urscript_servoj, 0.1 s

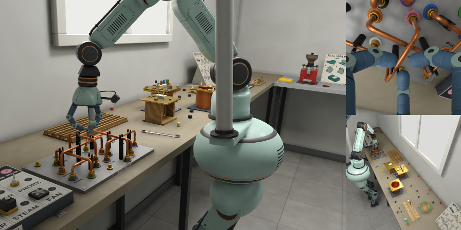R joints -48 30 103 -4 40 -38, 326 389 961, 1 6 -100, 2 100 6, 19, tips 0 -17 133, 15 9 133, -16 9 133. Torso joints 304. Base. Camera -363 1100 1306, 45 -85 -28, -88 -48 5
servoj([-0.8450, 0.5304, 1.7955, -0.0623, 0.6995, -0.6651])
rq_move(221)
set_thumb([0.000, -0.017, 0.133])
set_index([0.015, 0.009, 0.133])
set_middle([-0.016, 0.009, 0.133])
set_torso([0.304])
set_base([0.000, 0.000, 0.0000])

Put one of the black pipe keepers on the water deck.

servoj([-0.8112, 0.4760, 1.8649, -0.0701, 0.7066, -0.6481])
rq_move(220)
set_index([0.016, 0.009, 0.133])
set_middle([-0.015, 0.009, 0.133])
